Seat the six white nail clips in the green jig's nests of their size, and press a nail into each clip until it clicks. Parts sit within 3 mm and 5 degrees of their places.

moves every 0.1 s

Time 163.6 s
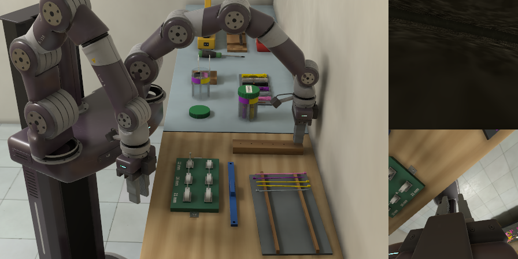C529 R468704525500600500446500416025e433589544 L584720624497600504496504400005e531620626

L499491500
L499478499
L493469496
L484467493
L470475489
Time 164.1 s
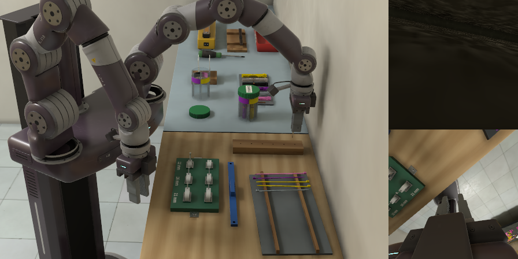C529 R468704526500600500446500416025e433589544 L580708622498600504496504400005e526612626

L457487484500500500500
L447496481499500500500
L441499479
L438499478499500500500
L437499478498500500500
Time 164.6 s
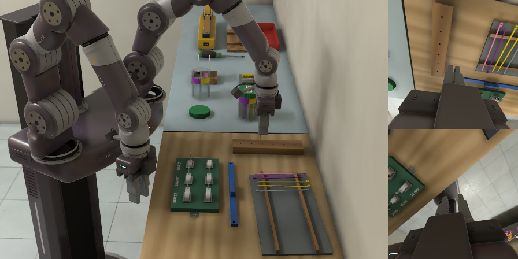C529 R468704525500600500446500416025e433589544 L551706611500600503496503400005e509598621

L437501478
L438502478
L441506479499500501500
L448510482498500501500
L459513486
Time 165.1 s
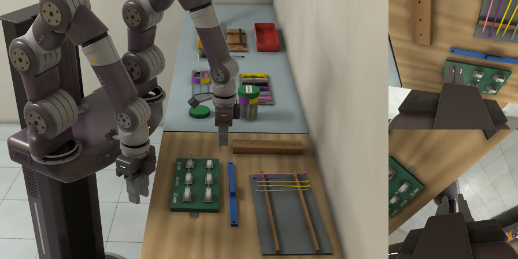C529 R468704525500600500446500416025e433589544 L522710600501600501496501400005e492592617

L471513490
L482511494499500500500
hold
L497501500
hold
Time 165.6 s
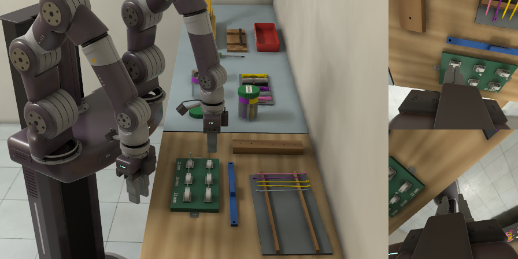C529 R468704525500600500446500416025e433589544 L516713598500600500496500400005e491593614

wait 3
L500500500
hold
L500500500
hold
hold
L500502501
L499504501500500499500
L499506501
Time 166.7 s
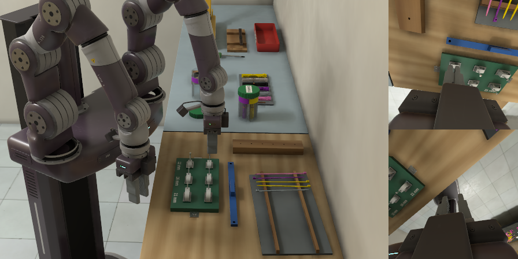C529 R468704525500600500446500416025e433589544 L516715598501600500496500400005e492594614

L499507501
L500508501
L499508501
L499507501
L500507501
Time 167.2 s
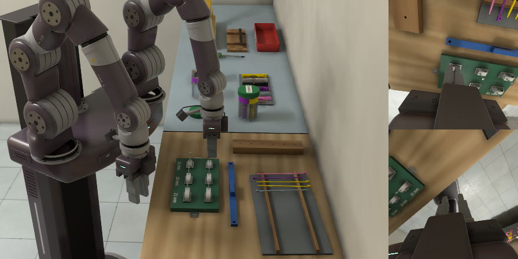C529 R468704525500600500446500416025e433589544 L516718598501600500496500400005e494596612

hold
hold
L499501501
L499498501
L499497501
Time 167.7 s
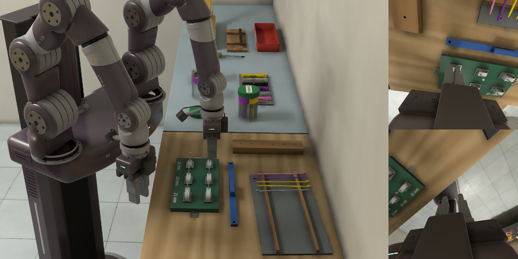C529 R468704525500600500446500416025e433589544 L516718598501600500496500400005e494596612

hold
hold
hold
L500500500
L500502500
hold
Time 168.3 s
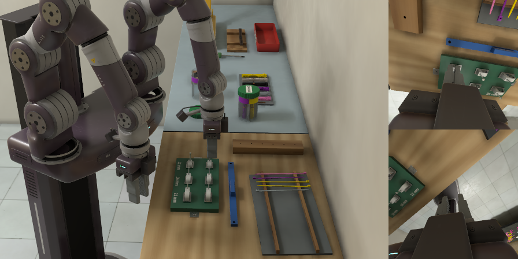C529 R468704525500600500446500416025e433589544 L516718598501600500496500400005e494596612

hold
hold
L499500500500500500535
hold
hold
L500499501
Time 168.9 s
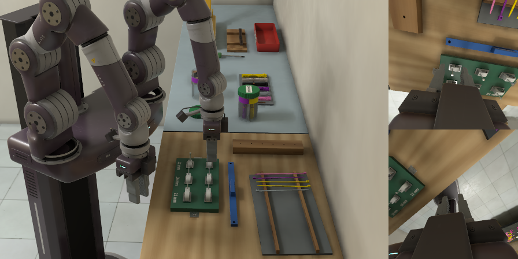C529 R468704525500600500446500416025e433589544 L516719598501600500496500400040e494597612

L500493501
L499483500
L508475500
L524471499
L534468498500500501500
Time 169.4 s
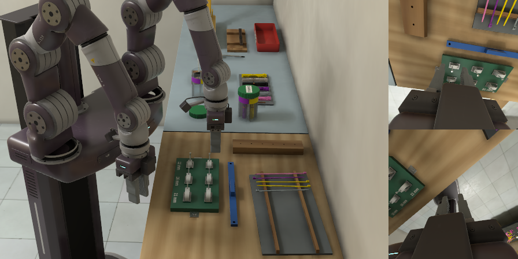C529 R468704525500600500446500416025e433589544 L521709598501600500496500400040e490592616

L533466498
L524472499
L511485500500500500500
hold
hold
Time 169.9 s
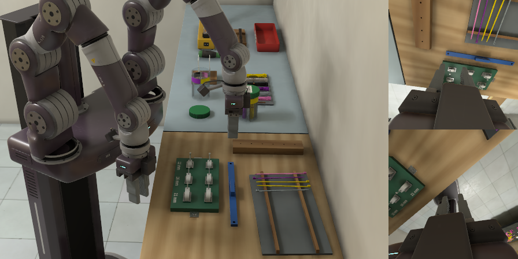C529 R468704525500600500446500416025e433589544 L531698597500600500496500400040e490589619

hold
hold
hold
hold
hold
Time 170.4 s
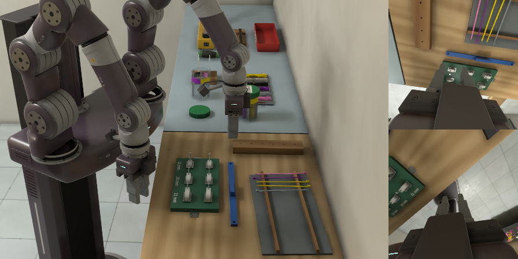C529 R468704525500600500446500416025e433589544 L531699597500600500496500400040e490589619

hold
hold
hold
hold
hold
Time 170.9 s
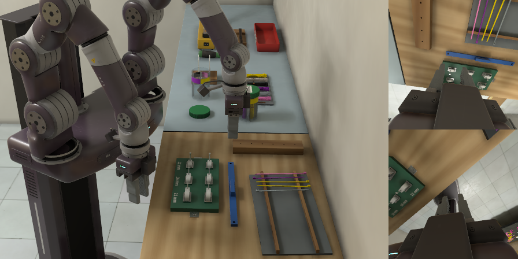C529 R468704525500600500446500416025e433589544 L531699597500600500496500400040e490589619

done
